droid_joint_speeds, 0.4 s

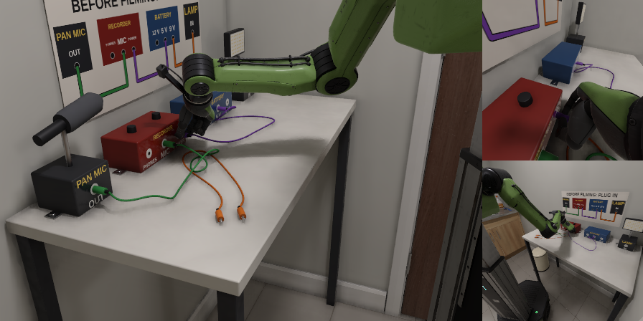R joints 0 37 96 -93 130, 432 -488 26, 43 -9 -90, -49 -86 -14, 0, tips 18 38 106, 18 58 108, 7 45 63, -10 43 56. Torso joints 788. Base. Camera 410 534 419, -11 -91 -41, -99 13 -2

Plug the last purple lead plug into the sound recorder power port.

[0.00, 0.00, -0.01, 0.00, 0.00, 1.00, -0.011, -0.049, 0.032, -0.012, 0.049, 0.038, 0.000, 0.000, 0.000, 0.000, 0.000, 0.000, 0.000, 0.000, 0.000, 0.000]
